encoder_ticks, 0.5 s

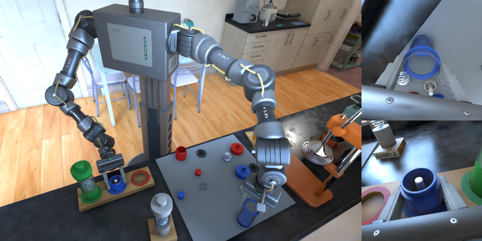R joints 49 7 -109 75 27 -25 -118, 551 125 41, 65 68 -34, 72 -69 0, 56. L joints 91 59 -121 52 -66 18 68, 493 668 132, 0 0 -100, -32 -95 0, 60. Torso joints 934. Base. Camera 945 514 835, -73 -22 -65, -34 94 5
2601,2132,807,2900,2358,1762,701,56,3078,2720,675,2636,1301,2257,2819,60,934,0,0,2048

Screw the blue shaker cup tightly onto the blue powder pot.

2602,2132,807,2902,2357,1761,701,46,3127,2734,662,2707,1280,2233,2871,54,933,0,0,2048
